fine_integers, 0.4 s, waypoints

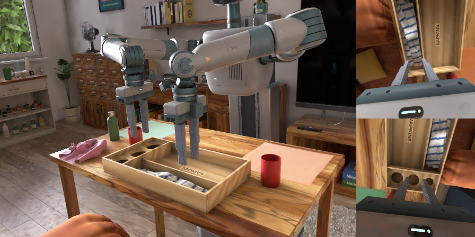R 649 -80 132, -1 0 -100, 100 0 -1, 44. L 711 186 120, 0 0 -100, -100 0 0, 44. Base. Camera 1309 674 460, -72 -63 -28, -64 77 -6
64908,-7989,13174,-22185,-22167,106,4400,71143,18578,12048,-22223,22181,-29,4385,0,0,0

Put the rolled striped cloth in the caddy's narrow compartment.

70467,-1784,10934,-22220,-22215,-40,4400,71270,22220,10310,-22220,22192,-30,4385,-3,2,0
